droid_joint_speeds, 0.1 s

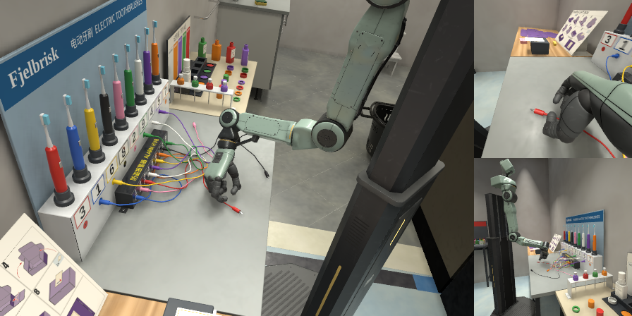R joints -18 -3 83 41 -97 -72, 273 214 38, -45 -7 -89, -15 99 0, 12, tips 22 35 129, 23 78 130, 8 52 89, -13 49 79. Torso joints 824. Base. Camera -314 815 844, 55 -58 -60, -66 -75 11

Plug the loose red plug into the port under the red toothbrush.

[0.02, 0.01, -0.03, 0.02, -0.01, -0.05, 0.90, 0.000, 0.000, 0.000, 0.000, 0.000, 0.000, 0.000, 0.000, 0.000, 0.000, 0.000, 0.000, 0.000, 0.000, 0.000, 0.00]
